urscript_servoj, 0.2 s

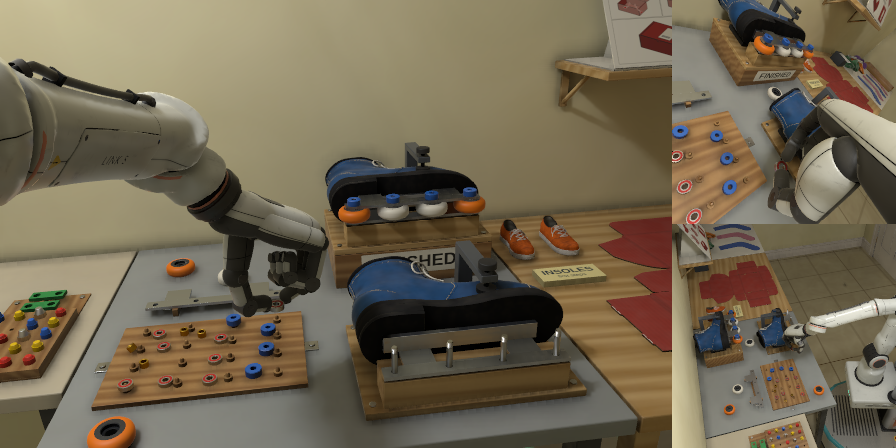R joints -9 -15 121 -52 64 49, 519 -17 127, 0 1 -100, 74 -67 -1, 5, tips 24 47 155, 25 82 157, 9 64 89, -14 61 80, -31 60 73. Torso joints 318. Base. Camera -110 -239 516, 90 20 -38, 19 -98 -5
servoj([-0.1549, -0.2670, 2.1052, -0.9024, 1.1200, 0.8583])
rq_move(246)
set_thumb([0.024, 0.047, 0.155])
set_index([0.025, 0.082, 0.157])
set_middle([0.009, 0.064, 0.089])
set_ring([-0.014, 0.061, 0.080])
set_little([-0.031, 0.060, 0.073])
set_torso([0.318])
set_base([0.000, 0.000, 0.0000])

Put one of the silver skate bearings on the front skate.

servoj([-0.0268, -0.2966, 2.0873, -0.8472, 1.0933, 0.7147])
rq_move(255)
set_thumb([0.025, 0.058, 0.150])
set_index([0.028, 0.072, 0.152])
set_ring([-0.014, 0.061, 0.079])
set_little([-0.030, 0.060, 0.073])
